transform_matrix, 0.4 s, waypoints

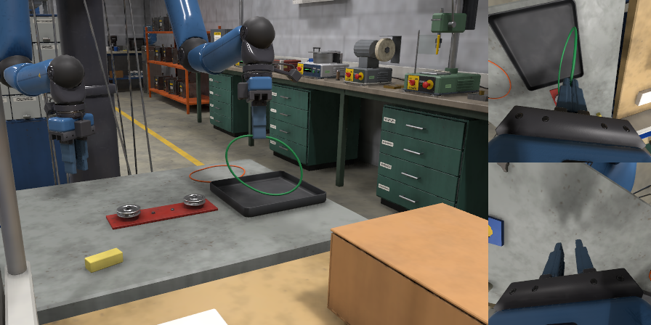R 333 -168 81, 0 0 -100, -47 88 0, 25. L 605 173 168, 18 -10 -98, 85 -48 21, 3. Base. Camera 1435 -430 391, -80 54 -27, 56 83 0
right matrix: -0.884 -0.468 0.003 0.333 -0.468 0.884 0.000 -0.168 -0.003 -0.001 -1.000 0.081; gripper: 0.025
left matrix: 0.492 0.852 0.178 0.605 0.870 -0.482 -0.102 0.173 -0.001 0.205 -0.979 0.168; gripper: 0.003
base: 0.000 0.000 0.000

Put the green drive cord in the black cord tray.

right matrix: -0.884 -0.468 0.003 0.333 -0.468 0.884 0.001 -0.168 -0.003 -0.001 -1.000 0.081
left matrix: 0.533 0.845 0.040 0.536 0.846 -0.533 -0.022 0.223 0.003 0.046 -0.999 0.072; gripper: 0.000
